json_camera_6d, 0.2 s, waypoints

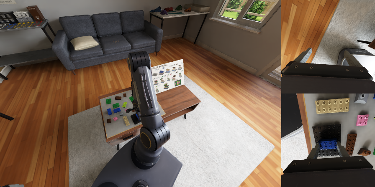R -17 198 841, 0 64 77, -47 -68 56, 56. L -627 495 429, 0 64 77, 66 -58 48, 110. Base. Head -49 50. Camera 1243, 0 -64 -77
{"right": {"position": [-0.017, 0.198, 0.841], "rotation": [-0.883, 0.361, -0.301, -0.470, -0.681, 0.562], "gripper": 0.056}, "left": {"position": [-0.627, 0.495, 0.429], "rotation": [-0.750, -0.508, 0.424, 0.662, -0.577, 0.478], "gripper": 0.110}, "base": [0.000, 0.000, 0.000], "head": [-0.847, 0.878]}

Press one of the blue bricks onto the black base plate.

{"right": {"position": [-0.017, 0.198, 0.841], "rotation": [-0.883, 0.360, -0.302, -0.470, -0.680, 0.563], "gripper": 0.047}, "left": {"position": [-0.628, 0.494, 0.428], "rotation": [-0.750, -0.509, 0.424, 0.662, -0.577, 0.479], "gripper": 0.110}, "base": [0.000, 0.000, 0.000], "head": [-0.847, 0.878]}
